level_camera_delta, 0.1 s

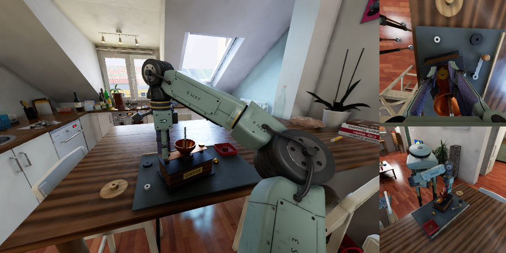R -87 221 383, 0 100 1, -29 -1 96, 24. Base. Head 13 19. Camera 352, 0 32 95, 100 0 0

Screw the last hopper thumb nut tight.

R500501503500557501494 B500500500
